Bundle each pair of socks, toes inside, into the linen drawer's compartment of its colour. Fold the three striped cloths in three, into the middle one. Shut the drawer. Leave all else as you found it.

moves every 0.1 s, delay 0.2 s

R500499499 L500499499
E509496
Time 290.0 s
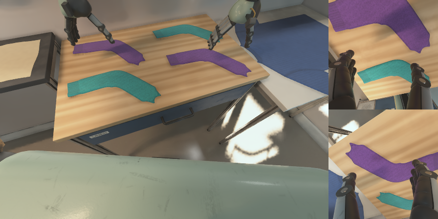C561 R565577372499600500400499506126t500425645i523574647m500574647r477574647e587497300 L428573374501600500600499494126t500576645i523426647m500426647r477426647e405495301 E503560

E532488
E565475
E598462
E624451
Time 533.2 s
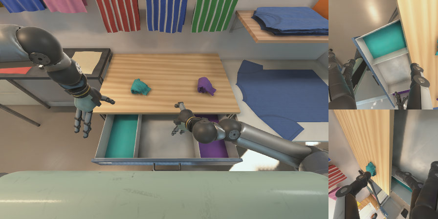C558 R515634331470566569500572430056t500462645i523602629m500536646r477603629e618604270 L431616320500600500545500589126t500576645i523397629m500426647r477397629e371524284 E500557

R501501498e501480519
Re501480519
Re500479519
Re498479519
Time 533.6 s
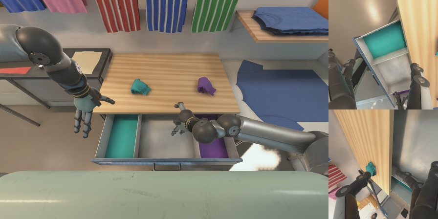C558 R515634331470566569500572430056t500462645i523602629m500536646r477603629e620594282 L431616320500600500545500589126t500576645i523397629m500426647r477397629e371524284 E500557

Re497479520
Re496478519
Re496477518
R501500501499500500500t500498500m500503500e493482518 L501500499500499500500
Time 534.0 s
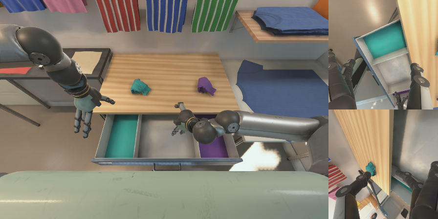C558 R515634331470566569500572431056t500462645i523602629m500536646r477603629e619584290 L431616320500600500545500589126t500576645i523397629m500426647r477397629e371524284 E500557

R504500506498501499500t500497500e488495515 L501500501500498500500
R507499512497502498500e486499515 L501500502500498500500
R508499515496503498500e488496515 L502501503500497500500
R508498515496503498500e490492513 L502501503500497500500
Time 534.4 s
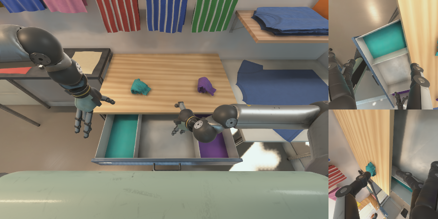C558 R515634333471568568500571429060t500460645i523602629m500538646r477603629e615580297 L431616320500600500543500590126t500576645i523397629m500426647r477397629e371524285 E500557

R508499515496502498500m500501500e492486512 L502501503500497500500
R512498521494503497500t500497500m500503500e493481513 L504502507500494500500
R517497530492505495500t500499500m500501500e492480513 L507504513500490500500
R518496532490506495500t500496500m500504500e492475513 L508505517500488500500
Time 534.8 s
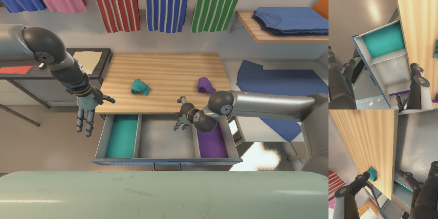C558 R519634340475573564499566425062t500459645i523602629m500539646r477603629e612574302 L431616322500600500538500592126t500576645i523397629m500426647r477397629e373524287 E500557

R518497530490506495500t500499500m500501500e492467515 L508505518501487500500
R518497526491506495500t500496500m500504500e492467514 L508505517501486500500
R518497523491504495500t500499500m500501500e493474509 L508505517501486500500
R517497519492498495500t500496500m500504500e500484502 L508506517500486500500
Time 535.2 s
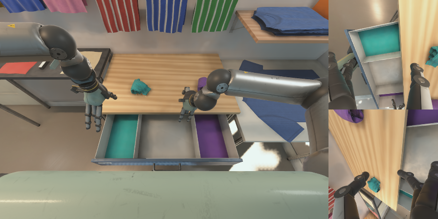C558 R526633352485582556497556417067t500457645i523602629m500542646r477603629e610566306 L434619329500600499523500597126t500576645i523397629m500426647r477397629e376524291 E500557

R517498517494491495500t500499500m500501500e508491496 L508506518500486500500
R518499515495487495500t500496500m500504500e509494494 L509506518500487501500
R517499515495486496500t500499500m500501500 L509505518501487501500
R517499515495486496500t500496500m500504500 L508505518501486500500
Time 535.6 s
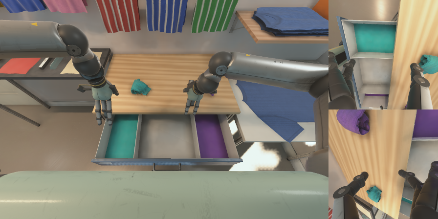C558 R534633362490589545506545411072t500455645i523602629m500544646r477603629e611557307 L438622338500600499499501600126t500576645i523397629m500426647r477397629e383525299 E500557

R515499515496487496500t500499500m500501500 L508505518501486499500
R515499514496487495500t500496500m500504500 L508506517501487500500
R516499513495487495500t500499500m500501500 L507506518501486500500
R516500513495487496500t500496500m500504500 L508505518500486500500
